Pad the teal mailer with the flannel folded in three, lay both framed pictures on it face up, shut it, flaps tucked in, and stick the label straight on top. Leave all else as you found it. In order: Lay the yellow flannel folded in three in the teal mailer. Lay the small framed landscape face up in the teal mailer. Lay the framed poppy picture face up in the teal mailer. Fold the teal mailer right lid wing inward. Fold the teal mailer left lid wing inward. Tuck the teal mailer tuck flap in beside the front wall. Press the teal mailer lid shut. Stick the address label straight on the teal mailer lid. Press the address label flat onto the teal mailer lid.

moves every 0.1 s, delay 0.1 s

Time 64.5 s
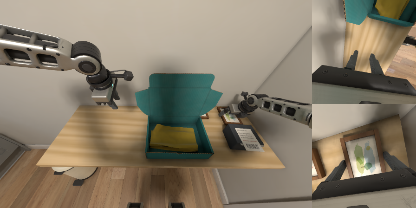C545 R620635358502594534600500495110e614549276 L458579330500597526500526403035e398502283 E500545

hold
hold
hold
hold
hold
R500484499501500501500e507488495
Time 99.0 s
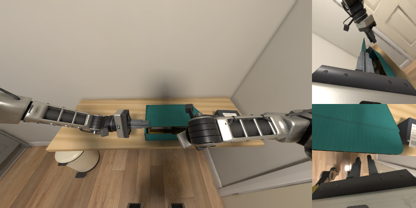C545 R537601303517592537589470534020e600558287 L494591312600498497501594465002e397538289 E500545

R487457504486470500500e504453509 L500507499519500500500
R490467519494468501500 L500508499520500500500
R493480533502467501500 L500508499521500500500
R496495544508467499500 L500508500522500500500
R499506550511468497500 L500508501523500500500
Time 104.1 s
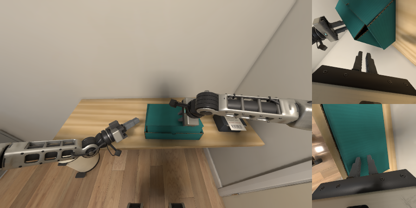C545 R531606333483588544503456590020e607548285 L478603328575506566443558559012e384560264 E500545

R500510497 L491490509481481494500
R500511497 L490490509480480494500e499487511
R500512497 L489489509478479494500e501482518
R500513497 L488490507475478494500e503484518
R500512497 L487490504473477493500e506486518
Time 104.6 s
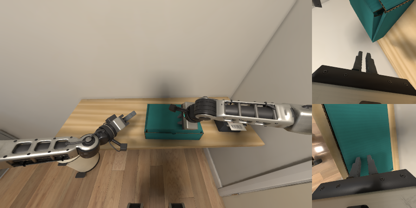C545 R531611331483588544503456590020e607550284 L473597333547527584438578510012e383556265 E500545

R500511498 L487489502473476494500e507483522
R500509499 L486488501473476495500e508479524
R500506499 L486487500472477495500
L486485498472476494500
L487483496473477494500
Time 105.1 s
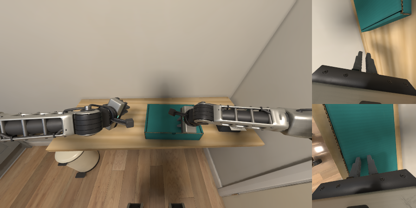C545 R531616331483588544503456590020e607553283 L465591334517564575456573447012e387546276 E500545

L488483495474478495500
L490484495475480496500
L492486495478484496500
L494488496482487497500
L495491496485490498500
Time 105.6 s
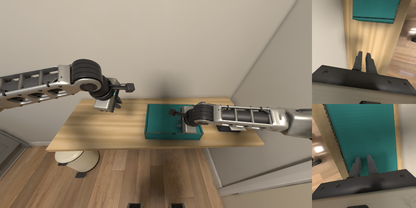C545 R531616331483588544503456590020e607553284 L459582331501591540489540409012e392538284 E500545

L498494498490494498500
L499497500496497499500
hold
hold
hold
hold
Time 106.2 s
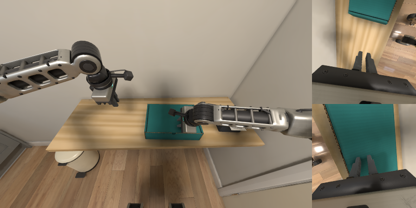C545 R531616331483588544503456590020e607553284 L458579330500597526500526403012e393536286 E500545

L500501500
L500502500
hold
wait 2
R506487499502501499506
R516474499506504497500
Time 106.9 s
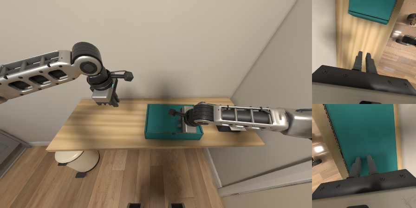C545 R531616331483588544503456590020e607553284 L458579330500597526500526403012e393537286 E500545

R537475500517509493500
R557486499525514489500
R566493496527516488500 L500500500
R566497494524516489500
R565504493517514490500
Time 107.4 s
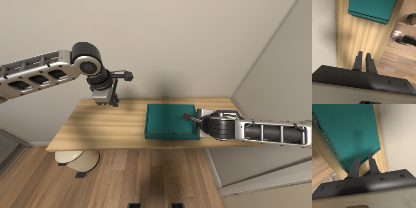C545 R553607330506570571509429569026e617551271 L458579330500597526500526403012e393537286 E500545

R564510492511511491500e517491469
R563513488508509492500e515488469
R560514483507508493500e513488470
R554513478506506493500
R547510477506503493500
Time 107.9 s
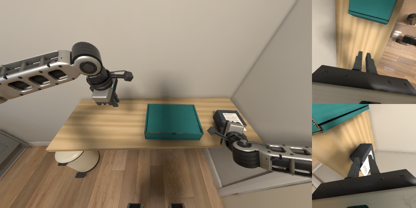C545 R588612324531550581509414549026e626547253 L458579330500597526500526403012e393537286 E500545

R538508479505502494500
R529506482503502496500
R516503490
R505501497501501499500
hold
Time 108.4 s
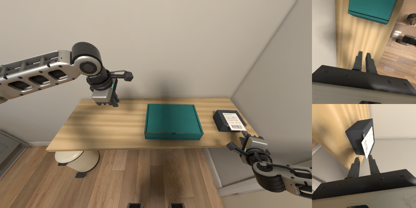C545 R606616314539540583503410543026e629542243 L458579330500597526500526403012e393537286 E500545

hold
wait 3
R500500501
hold
hold
hold
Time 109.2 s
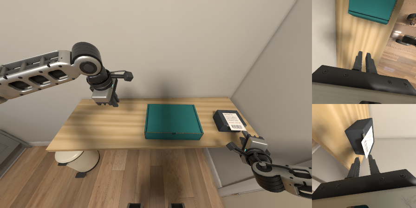C545 R607616314539539583503409542026e629543243 L458579330500597526500526403012e393537286 E500545

R500500504
R500501509
R501501513
R501501515
R501500516
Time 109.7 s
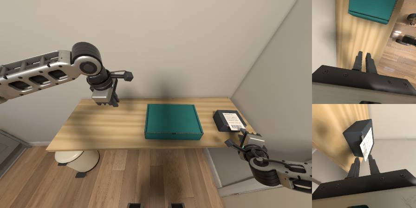C545 R607616318539539583503409542026e629544245 L458579330500597526500526403012e393537286 E500545

R501501515
R501500513500499500500
R501500510
R500500505
R500500502
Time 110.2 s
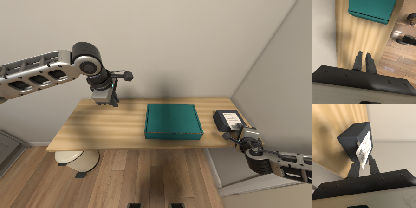C545 R607616325539539583502409542026e628545248 L458579330500597526500526403012e393537286 E500545

hold
hold
R500500500500500500474
hold
hold
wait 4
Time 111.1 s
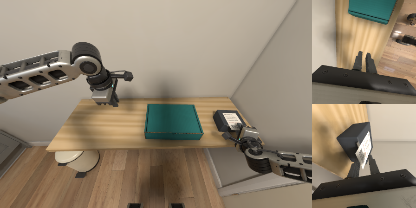C545 R607616325539539583502409542014e628545248 L458579330500597526500526403012e393537286 E500545

R500502499
hold
hold
R500495500
R500487501
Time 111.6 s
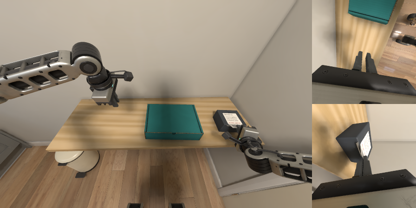C545 R607616326539539583502409542000e628545248 L458579330500597526500526403012e393537286 E500545

R500477502
R500473502
R498471503
R493471505
R480476506
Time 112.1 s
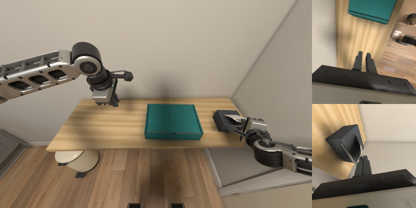C545 R606603327539540583502409542000e630539243 L458579330500597526500526403012e393537286 E500545

R466483507
R457492507e492516532
R454498507500499500500
R452500507
R452501506
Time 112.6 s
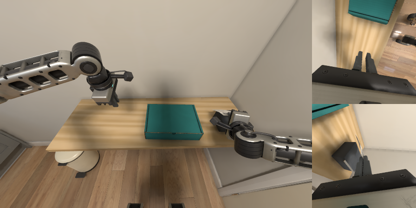C545 R586596330538540584502409542000e626545254 L458579330500597526500526403012e393537286 E500545

R452502506
R452501506e469523540
R452501506500499500500
R452501507
R452501506
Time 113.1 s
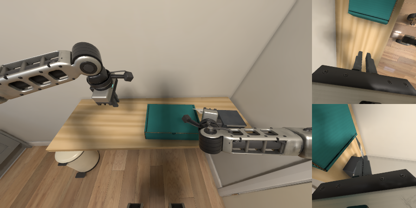C545 R560597334537540584501409542000e611558276 L458579330500597526500526403012e393537286 E500545

R452500506e457517528
R451500507500499500500e456513525
R452501507e456511521
R456501505
R462502504
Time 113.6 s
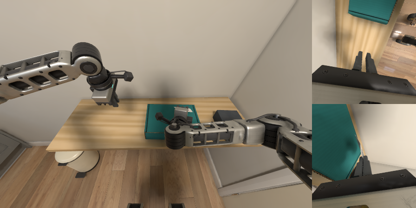C545 R533598337537540584501409542000e587568290 L458580330500597526500526403012e393537286 E500545

R475505503
R488506502
R496504501
R499501500500499500500
hold
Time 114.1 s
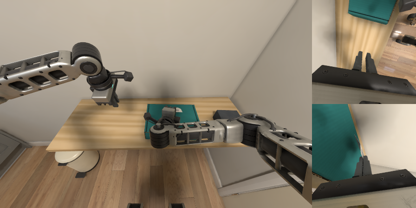C545 R524600338537540584501409542000e575571293 L458580330500597526500526403012e393537286 E500545

R500500500
hold
R500504500
R500508500
R500512500
R500514498
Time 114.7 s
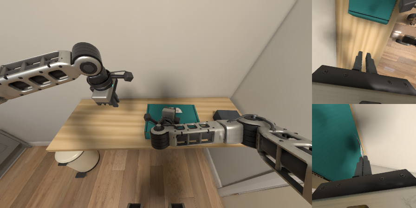C545 R524601338536540584501409542000e575571293 L458580330500597526500526403012e393537286 E500545

R500514495
R499513494
R500513494
R500513494
R500514494
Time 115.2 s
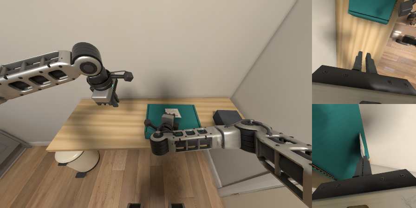C545 R524609336536540584501409542000e575575290 L458580330500597526500526403012e393537286 E500545

R499514495
R500512497e499502499
R500509498
R500505498
hold
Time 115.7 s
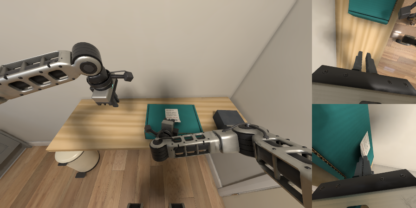C545 R524615334536539584501409542000e574577289 L458580330500597526500526403012e393537286 E500545

R500500499
hold
hold
hold
hold
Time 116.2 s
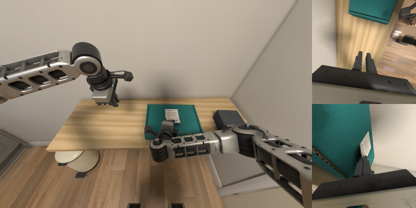C545 R524615334536540584501409542000e574577288 L458579330500597526500526403012e393537286 E500545

R500499500
hold
hold
hold
R500498500500500500512 L514507504497500499516
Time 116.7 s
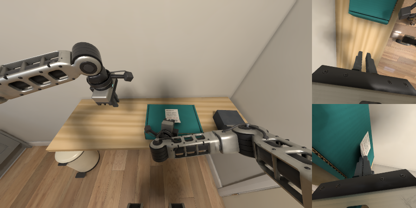C545 R524615334536540584501409542000e574577289 L458579330500597526500526403012e393537286 E500545

R500496499 L529514509495501499500
R500496496 L542520513493502499500e535505527
R500495492 L548522514492501498500e543507528
R500493485 L551523515492501498500
R501491481499499501500e507513486 L552525515493501498500
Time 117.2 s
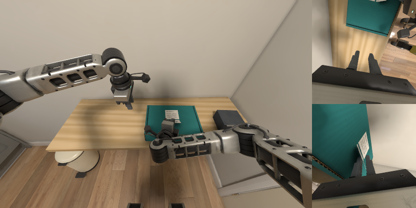C545 R524613332536540584501409542012e574577289 L474587336502599516499516401028e408539297 E500545

R509486481496496502500e520510483 L553525515494501498500
R521481484492494502500 L554524514494501498500
R535480498486492503500 L553524513495501497500
R546481511480492503500 L552524513496500497500
R552480515477494502500 L548523512498500497500
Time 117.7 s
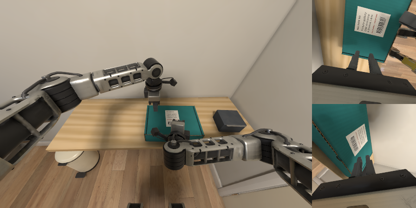C545 R532605324528552581500416554012e589575283 L503601343506600503497503400028e438546305 E500545

R554478512476496501500 L543520510499500497500
R554476508477497502500 L531519507
R553476505478498504500 L521519505500500498500
R553476503479498506500 L510519504
R551475502481498508500 L503518502
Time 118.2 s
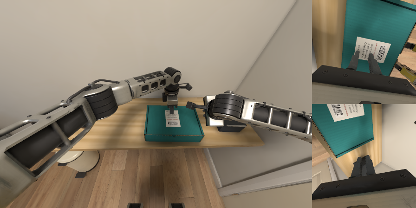C545 R561593330519582554497446584012e617552271 L523612348510600499498499400028e462550303 E500545

R546476500484498509500 L500514501
R540479499487498509500 L500510500
R531484500490498508500 L500505500
R523489500493498506500 L500502499
R513494500496499503500 L499497497
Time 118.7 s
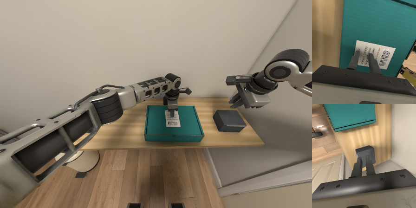C545 R585581331503596529500471596012e626540258 L524618349510599500498500400028e465553302 E500545

R504498500 L499493492
L500492483e481498504
L499497476
L499504481
L500508490
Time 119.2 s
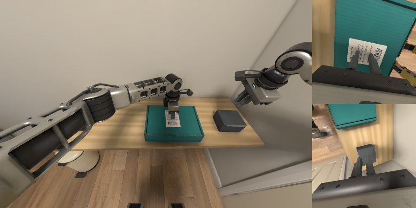C545 R588579331500597526500474597012e627539257 L524616342511599500498500400028e458553303 E500545

L501507496
L500505498
L500503500
hold
hold
hold
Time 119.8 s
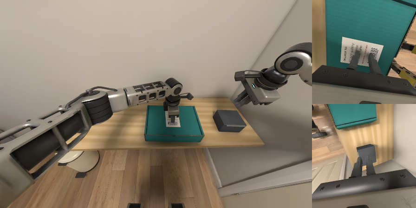C545 R588579331500597526500474597012e627539257 L524618339510599500498500400028e456555303 E500545

hold
R501501501
R501502501
hold
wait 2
L497489499500500500512
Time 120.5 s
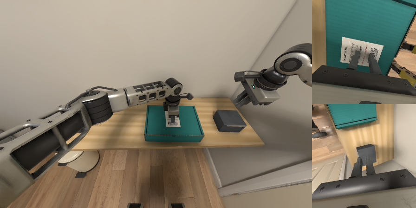C545 R588580331500597526500474597012e627539257 L524618339510599500498500400028e457555303 E500545

L492476499
L477470499501501501500
L461472497502502503500
L452475497503501503500e452485503
L450476496504501503500
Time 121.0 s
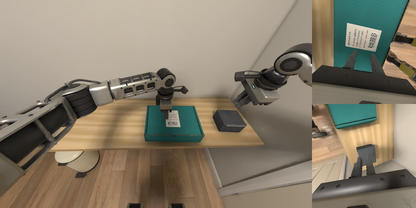C545 R588580331500597526500474597012e627539257 L511606338508600503496503400040e445551305 E500545

L449476495505501503500
L450476494505500503500
L450476494505499502500
L450476493505499502500
L451477493506498502500
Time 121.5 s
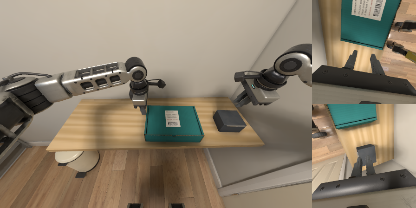C545 R588580331500597526500474597012e627539257 L484593335504599513496513401040e418544301 E500545

L455478493506498502500
L460481493506498502500
L466483494505498501500e471488480
Re501498499 L472486496504498501500
L479490497503499501500
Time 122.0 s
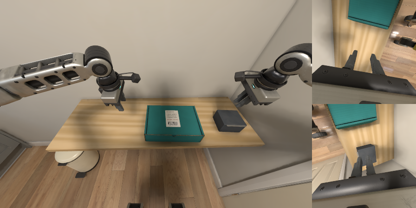C545 R588579331500597526500474597012e627539257 L462581331501597524499524403040e398537290 E500545

L489494498
hold
hold
hold
R500500500500500500528
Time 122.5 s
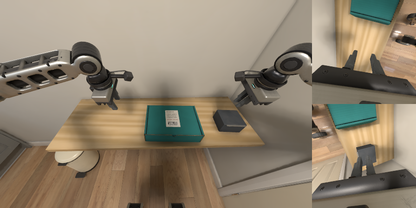C545 R588579331500597526500474597012e627538257 L458579330500597526500526403040e393535286 E500545

hold
hold
hold
hold
hold
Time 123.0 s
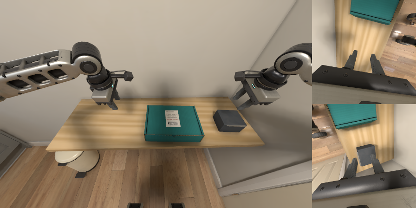C545 R588579331500597526500474597040e627538257 L458579330500597526500526403040e393535286 E500545

hold
hold
hold
hold
hold
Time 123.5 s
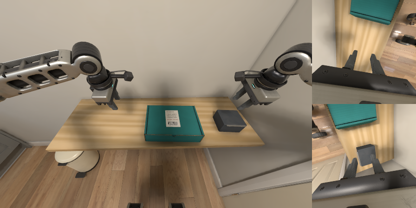C545 R588579331500597526500474597040e627538257 L458579330500597526500526403040e393535286 E500545

done
